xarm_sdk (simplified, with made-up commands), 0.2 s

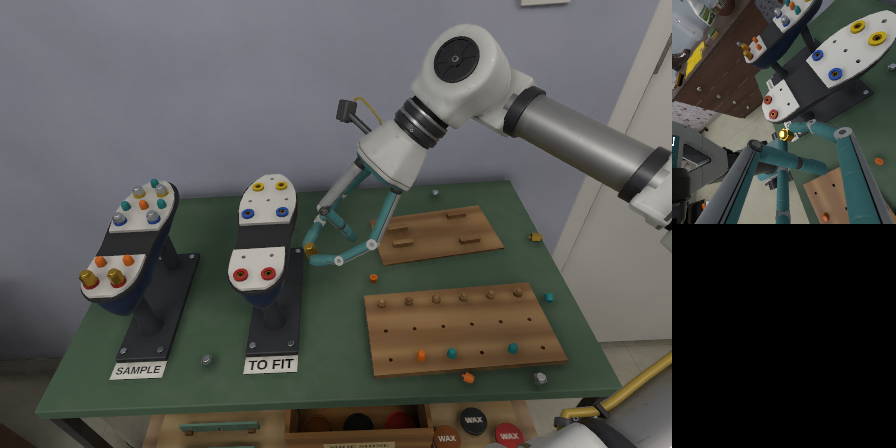R 480 -122 191, -17 67 -73, 36 -64 -67, 43, tips 0 53 154, 14 7 199, -14 6 199. Base. Camera 87 -177 590, 74 3 -67, -2 -100 -6
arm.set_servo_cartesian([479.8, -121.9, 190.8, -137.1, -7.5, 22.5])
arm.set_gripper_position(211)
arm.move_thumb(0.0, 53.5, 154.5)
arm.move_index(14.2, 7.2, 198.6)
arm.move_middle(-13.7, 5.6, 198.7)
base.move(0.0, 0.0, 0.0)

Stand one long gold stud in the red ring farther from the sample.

arm.set_servo_cartesian([466.7, -75.1, 204.5, -128.5, 0.1, 19.0])
arm.set_gripper_position(137)
arm.move_thumb(0.0, 53.6, 154.3)
arm.move_index(10.3, 6.3, 197.6)
arm.move_middle(-9.7, 5.3, 197.8)
base.move(0.0, 0.1, 0.0)
